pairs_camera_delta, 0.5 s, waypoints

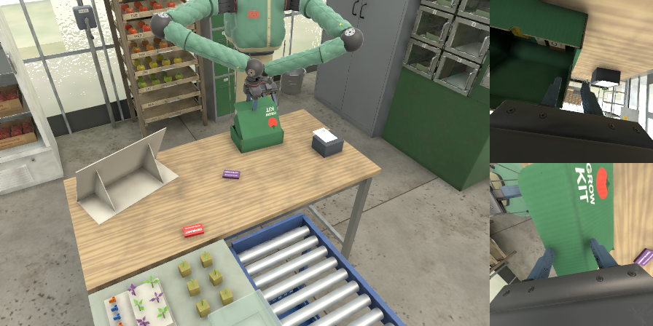R 34 -304 1830, -5 68 73, 37 69 -62, 69. L 145 -314 1941, 27 94 -22, 94 -21 27, 38. Base. Camera 1135, 0 -78 -63

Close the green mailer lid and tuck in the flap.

R: position x=+4 y=+0 z=+3 rotation rx=-0.2 ry=+0.1 rz=+0.0 | L: position x=+90 y=+0 z=+0 rotation rx=+19.0 ry=+29.8 rz=+17.0 grip=+16 | base forward=+0 left=+0 turn_left=-0.1
